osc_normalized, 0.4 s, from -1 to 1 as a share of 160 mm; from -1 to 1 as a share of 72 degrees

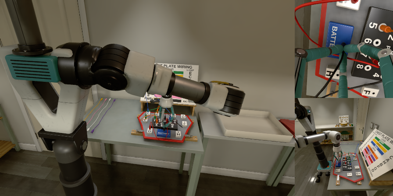R 408 -361 938, 0 -1 -100, 95 -32 0, 2, tips 0 -8 200, 6 3 199, -8 3 201. Base. Camera -415 -365 1549, 88 12 -46, 14 -99 2

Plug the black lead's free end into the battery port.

[-0.004, 0.001, -0.042, 0.000, 0.000, 0.000, 1.00, 0.000, -0.008, 0.000, 0.000, 0.000, 0.000, 0.000, 0.000, 0.000, 0.000, 0.000, 0.000]
